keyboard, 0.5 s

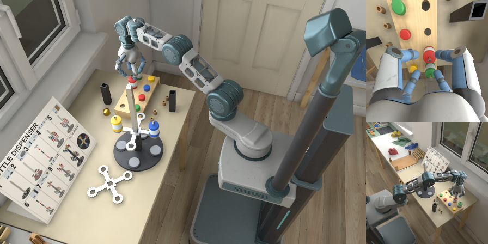R -226 1120 1198, 1 100 -1, -39 1 92, 58, tips 0 -38 157, 38 0 157, 0 38 157, -38 0 157. Base. Camera 1281, 2 78 62, 100 -2 0

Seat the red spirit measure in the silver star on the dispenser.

> a3 f5 w5
